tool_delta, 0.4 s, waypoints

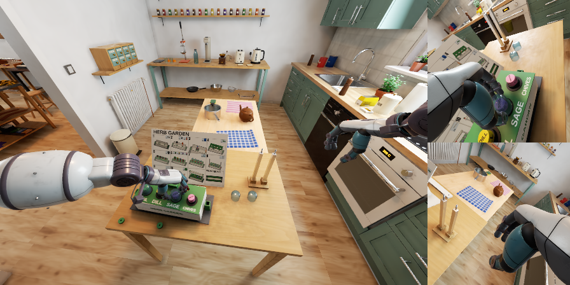R 464 371 382, 0 100 0, -6 0 100, 45, tips 21 25 153, 34 90 155, 9 91 155. L -173 585 336, 0 100 0, -82 0 -57, 40, tips 22 -27 153, 34 -88 155, 9 -87 155. Base. Camera 714, 0 65 76, 100 0 0

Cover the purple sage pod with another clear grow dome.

R523492511500500500510t500494500i500506500m500506500 L500500500500500499498t500499500i500500500 B499500500
